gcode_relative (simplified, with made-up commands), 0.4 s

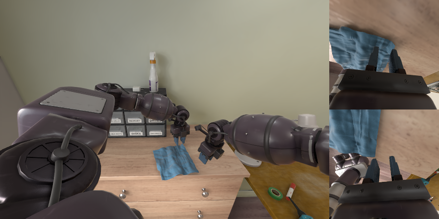R 540 250 76, 3 21 -98, 99 -12 1, 28. L 557 424 58, 0 0 -100, 92 -39 0, 28. Camera 130 69 495, 61 69 -40, 75 -66 0

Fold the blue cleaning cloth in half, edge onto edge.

T1 G91 G1 X0.3 Y9.3 Z-16.0 A0.1 B0.4 C-2.1 S27.7
T2 G91 G1 X4.3 Y0.0 Z-3.3 A-0.1 B0.1 C4.0 S27.9
